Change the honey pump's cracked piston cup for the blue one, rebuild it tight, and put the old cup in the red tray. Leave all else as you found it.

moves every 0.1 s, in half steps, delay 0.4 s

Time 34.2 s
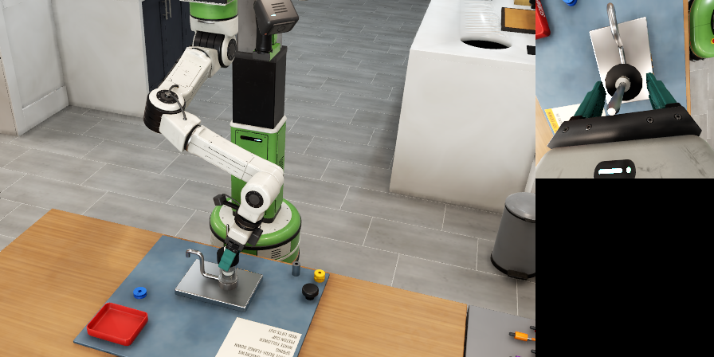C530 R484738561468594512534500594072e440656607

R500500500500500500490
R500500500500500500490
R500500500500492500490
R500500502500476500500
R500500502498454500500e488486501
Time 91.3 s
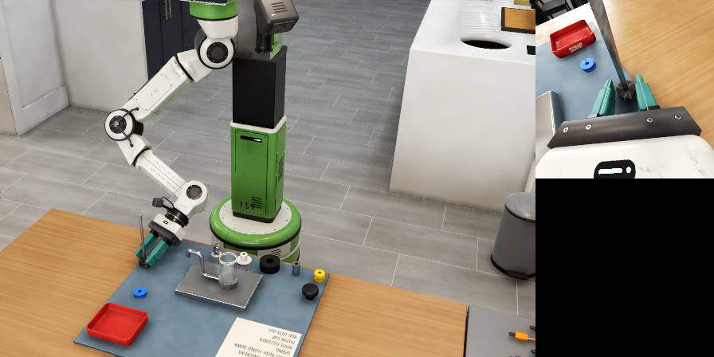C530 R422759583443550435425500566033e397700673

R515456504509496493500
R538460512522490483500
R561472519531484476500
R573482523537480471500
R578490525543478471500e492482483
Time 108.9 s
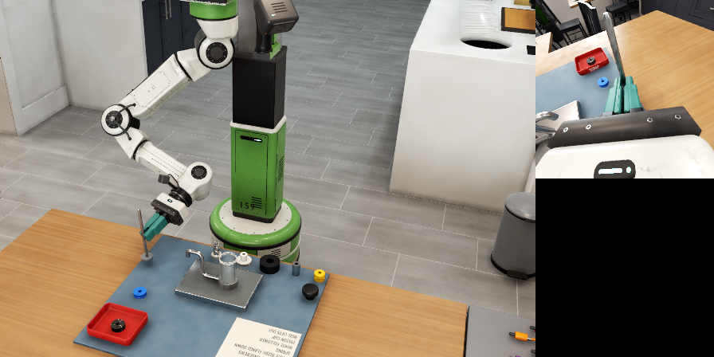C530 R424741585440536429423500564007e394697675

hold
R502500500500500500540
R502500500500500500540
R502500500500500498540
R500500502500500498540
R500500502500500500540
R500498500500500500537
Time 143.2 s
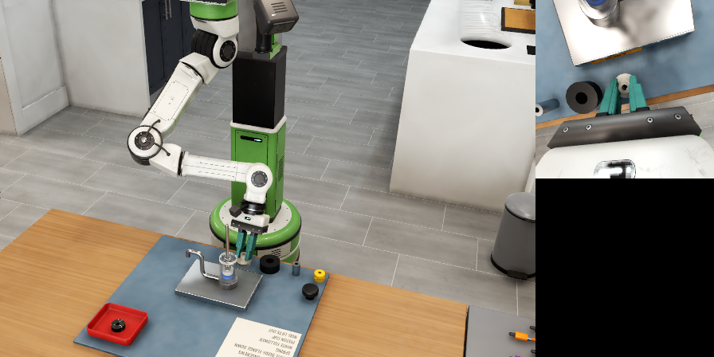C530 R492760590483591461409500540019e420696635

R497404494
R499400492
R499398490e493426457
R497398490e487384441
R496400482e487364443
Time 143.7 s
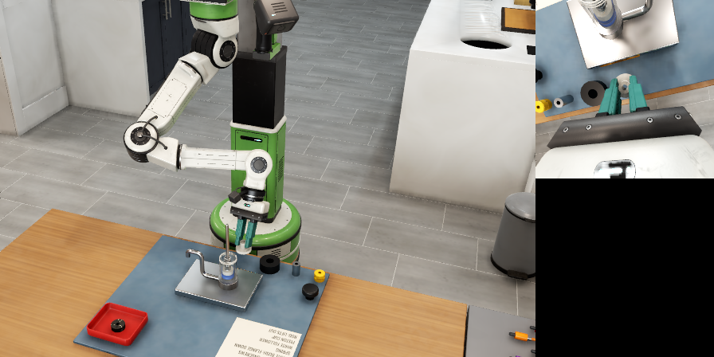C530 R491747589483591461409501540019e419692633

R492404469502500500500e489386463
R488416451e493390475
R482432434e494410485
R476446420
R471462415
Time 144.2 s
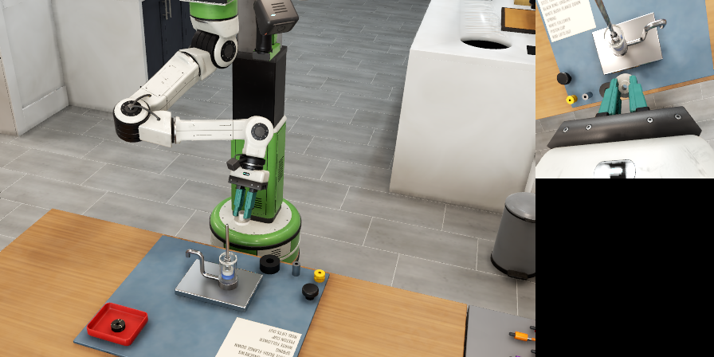C530 R490720585483590461408500540019e416670622

R470478421
R477490440
R485496463
R494498485
hold
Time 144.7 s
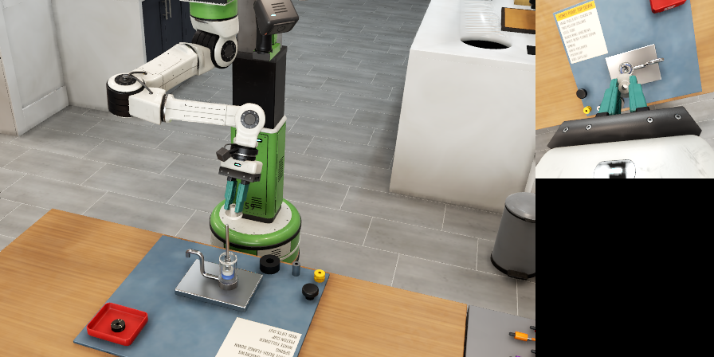C530 R484705565483591462409500540019e414649618

hold
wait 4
R500510502
R500522502
R500534500
R500546500
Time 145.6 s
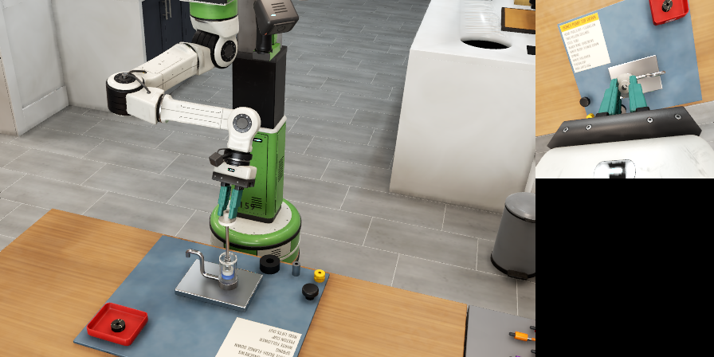C530 R482705560483591462408500540019e414649618

R500564500
R500580502
R500584502
R500578500e507538505
R500556500
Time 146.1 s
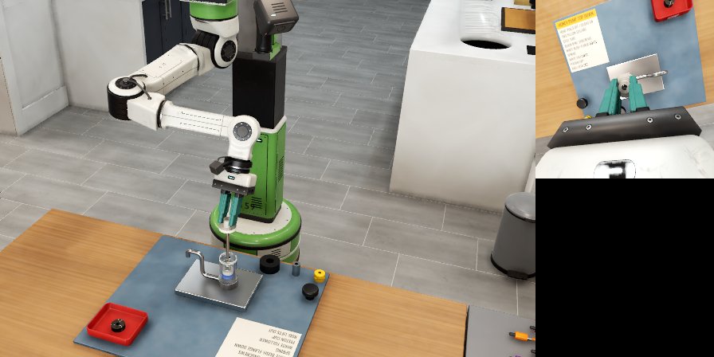C530 R482714560483591462408500540019e415656619

R500534500
R500514502
hold
hold
R500502502500500500540
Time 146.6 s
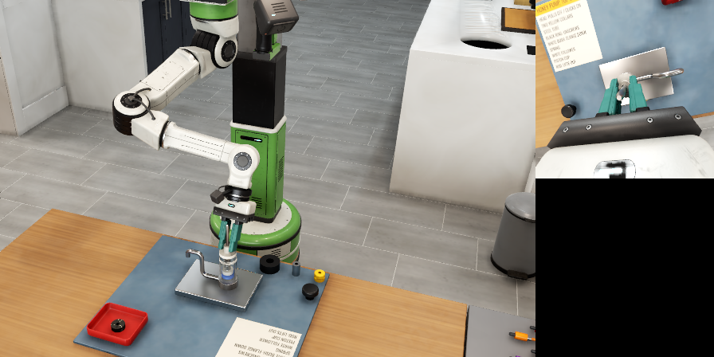C530 R482732560483591462409500540019e416664620

R500502502500500500540
R500502502500500500540
R500502502502500500540
R500500500500500500540
R500498500500500500537
hold
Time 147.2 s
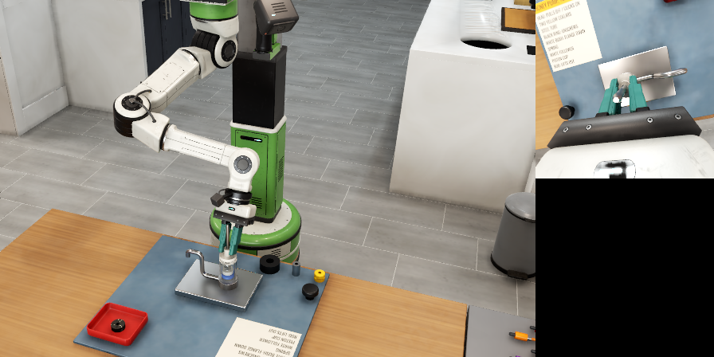C530 R482733560483590461408500540021e416665620

hold
hold
hold
hold
hold
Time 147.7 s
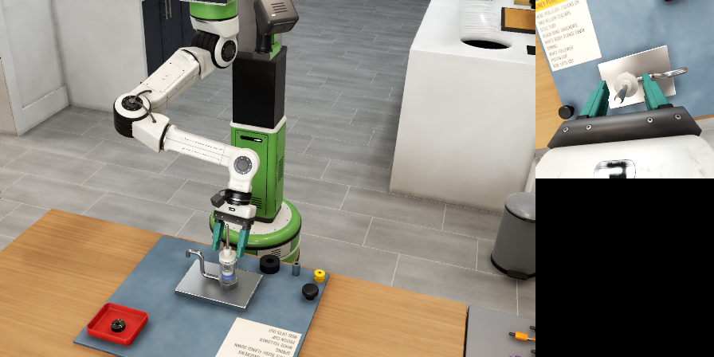C530 R482733560483591461408500540059e416665620

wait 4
R503498510
R511494525
R523496543500502500500
R540504562502506500500
R554520564504510500500
R561540555504514498500
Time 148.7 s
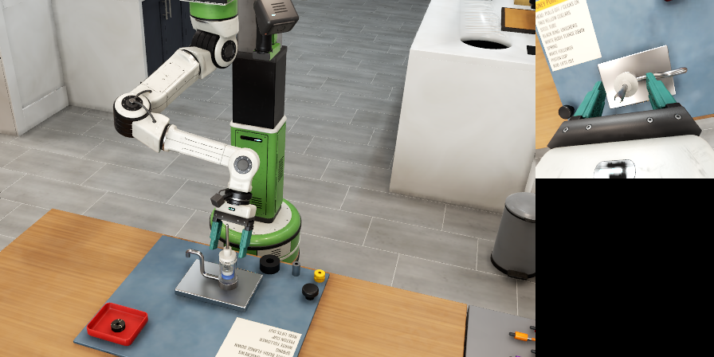C530 R482733561483591461408500540072e416665620

R564554549506516497500
R566558546506518497500
R566556542506518497500
R564556543506516497500
R555548536504514498500
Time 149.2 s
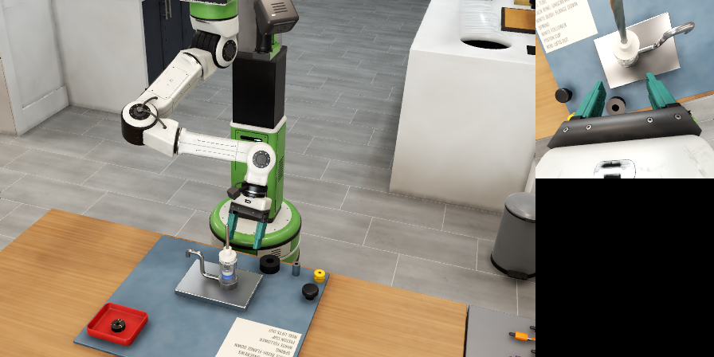C530 R495739576481592465412500548072e426675618

R542534527502510498500e540524499
R524520515502506498500
R509508507
hold
R500498500
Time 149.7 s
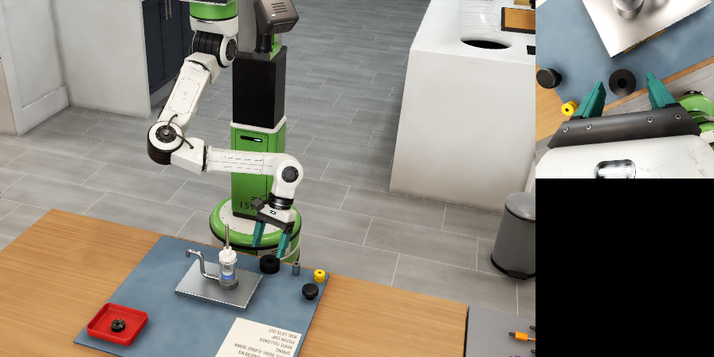C530 R510752586479594472419499559072e439685617

hold
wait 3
R498516496
R493534491
R493540491
R493534491
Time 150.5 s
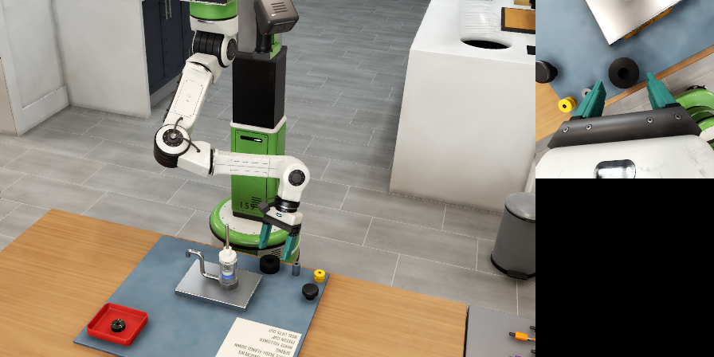C530 R513754588479594473421500561072e442687617

R495520495
hold
R500500500
hold
R500500500500502500500
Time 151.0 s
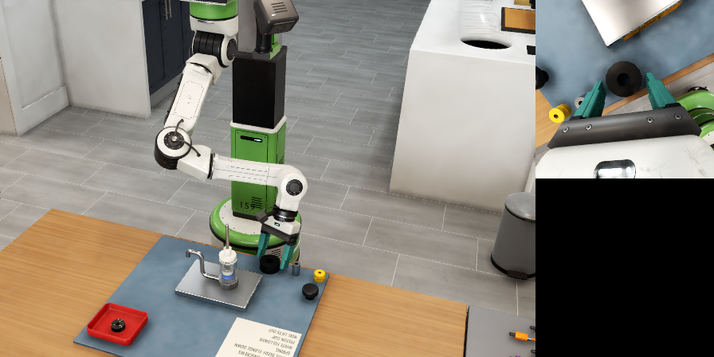C530 R512762586479594473421499561072e442689619

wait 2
R500498502500500500460
R500500502500500500460
R500500500500500500460
hold
R500498500500500500460
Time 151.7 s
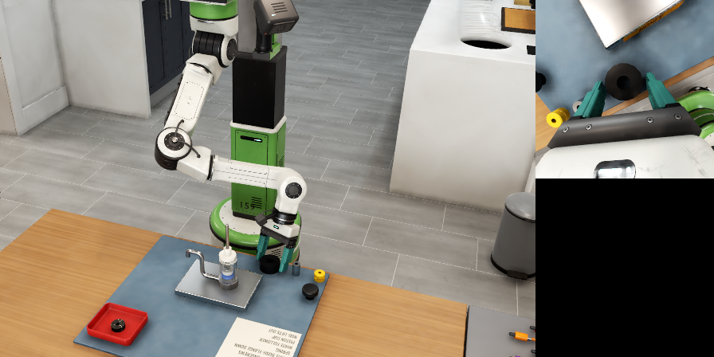C530 R511763585478594473422500562072e442689619

R500498500500500500460
R500498500500500500490
R500500500500500500490
R500488500500498500490
R498464500
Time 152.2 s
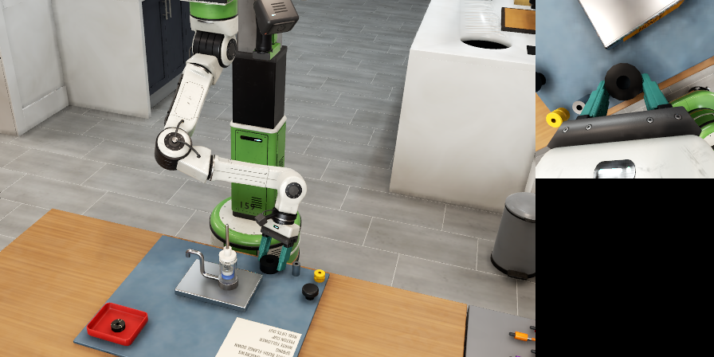C530 R511763586478594473422499562057e442690619

R489438495498494498500
R474418487498486498500
R459406481500476500500
R453404478502470502500e435426492
R449406478502468502500e433424498
R449406476500470500500e432426506
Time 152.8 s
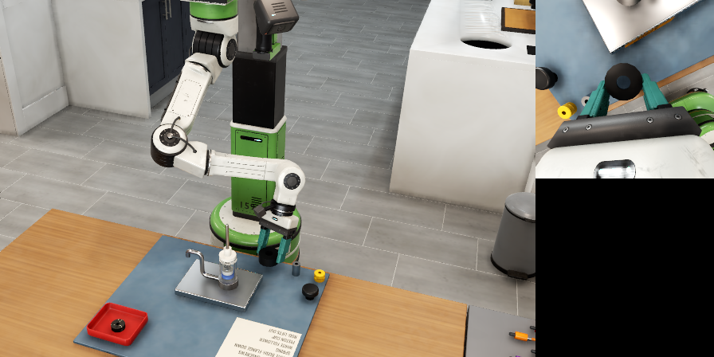C530 R509751584481594471418501557057e437684617

R449406476500470500500
R449406476500468500500
R449406476500468500500
R449408476500470500500
R457422465500474500500
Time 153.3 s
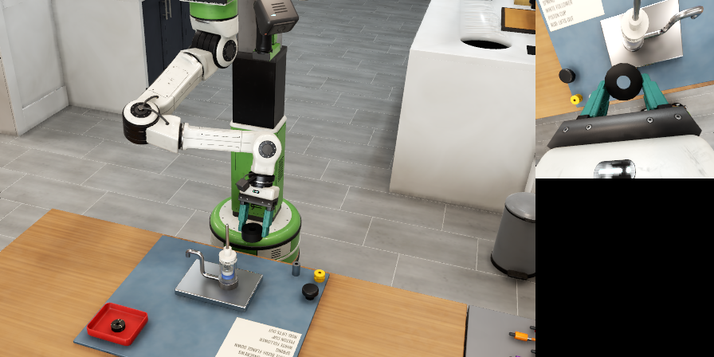C530 R497729579488594468406500535057e423669617

R469446447500482500500
R481480444500490500500
R490518455
R497548472
R499564488
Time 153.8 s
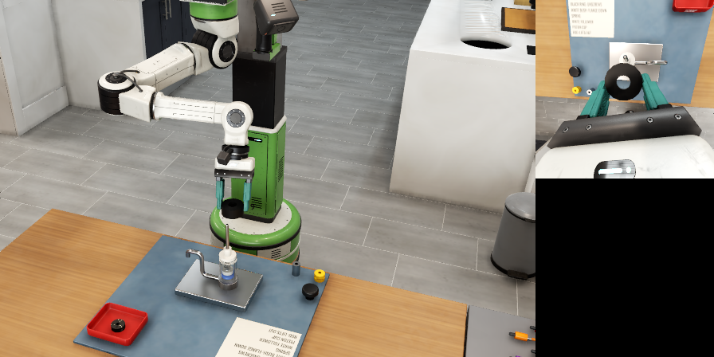C530 R485706571497594466400500509057e407651623

R500576498e504540503
R500588502
R502582502
R502564502
R500538500
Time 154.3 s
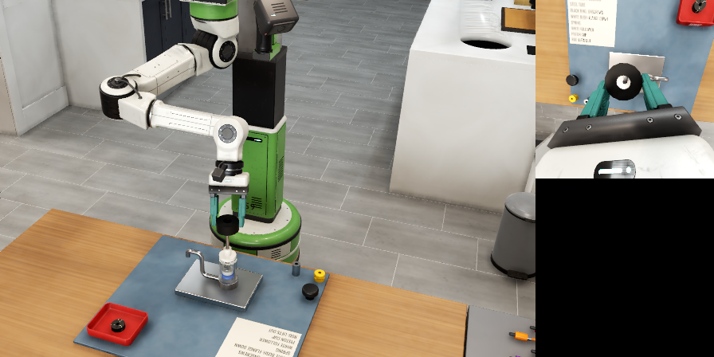C530 R483715562498594466400500507057e408654623

R500516500
hold
R500500502
hold
hold
